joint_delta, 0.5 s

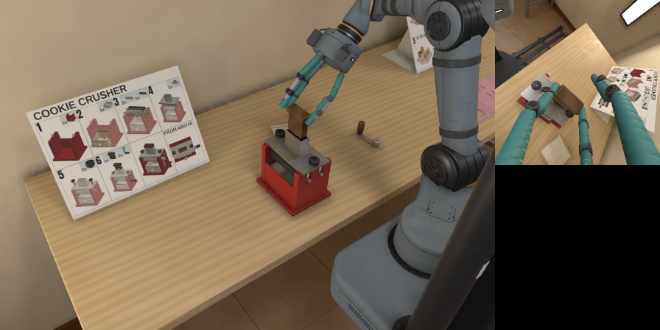R joints 61 -54 14 95 15 97 -49, 469 29 281, 0 70 -72, -1 72 70, 77. Torso joints 770. Base. Camera -187 591 872, 62 -40 -67, -55 -83 -1

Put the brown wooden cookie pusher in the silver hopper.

R505496507523515472491490 B500500500
